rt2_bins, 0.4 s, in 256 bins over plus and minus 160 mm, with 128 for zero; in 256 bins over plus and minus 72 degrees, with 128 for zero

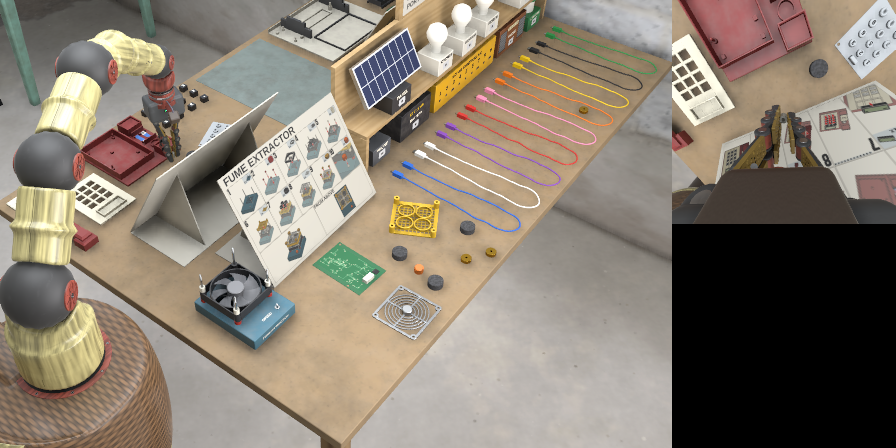R 674 380 919, 1 1 -100, 93 -37 1, 10. Base. Camera -408 -994 2323, 56 43 -70, 61 -79 0

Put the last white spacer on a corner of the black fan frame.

0 108 83 187 128 128 111 255 128 128 128
